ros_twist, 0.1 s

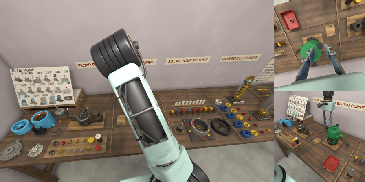R 569 37 244, 0 0 -100, 6 100 0, 41. Base. Camera 2 119 779, 73 -14 -66, -19 -98 0

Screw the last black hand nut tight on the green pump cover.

twist: {linear: {x: 0.026, y: -0.139, z: 0.083}, angular: {x: 0.00, y: -0.02, z: 1.33}}
gripper: {position: 0.041}
cmd_vel: {linear: {x: 0.000, y: 0.000}, angular: {z: 0.00}}
